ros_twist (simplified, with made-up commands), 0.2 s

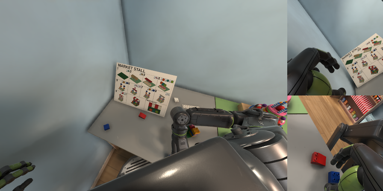R 117 -221 76, 1 1 -100, -98 18 -1, 42, tips 15 18 125, 24 75 126, 6 75 125, -10 40 66, -21 39 59. L 198 302 271, 55 -54 -64, -45 46 -77, 42, tips 15 -18 124, 24 -76 126, 6 -75 125, -10 -40 66, -21 -39 59. Base. Head -19 51. Camera 91 -25 637, 60 -21 -77, -32 -95 0

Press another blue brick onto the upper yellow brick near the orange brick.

right_twist: {linear: {x: -0.042, y: 0.119, z: -0.050}, angular: {x: 0.00, y: -0.03, z: 1.13}}
right_gripper: {position: 0.042}
right_thumb: {thumb_x: 0.000, thumb_y: 0.000, thumb_z: 0.000}
right_index: {index_x: 0.000, index_y: 0.000, index_z: 0.000}
right_middle: {middle_x: 0.000, middle_y: 0.000, middle_z: 0.000}
right_ring: {ring_x: 0.000, ring_y: 0.000, ring_z: 0.000}
right_little: {little_x: 0.000, little_y: 0.000, little_z: 0.000}
left_twist: {linear: {x: 0.001, y: 0.002, z: -0.001}, angular: {x: 0.00, y: 0.00, z: 0.00}}
left_gripper: {position: 0.043}
left_thumb: {thumb_x: 0.000, thumb_y: 0.000, thumb_z: 0.000}
left_index: {index_x: 0.000, index_y: 0.000, index_z: 0.000}
left_middle: {middle_x: 0.000, middle_y: 0.000, middle_z: 0.000}
left_ring: {ring_x: 0.000, ring_y: 0.000, ring_z: 0.000}
left_little: {little_x: 0.000, little_y: 0.000, little_z: 0.000}
cmd_vel: {linear: {x: 0.000, y: 0.000}, angular: {z: 0.00}}
head: {pan: 0.00, tilt: 0.00}
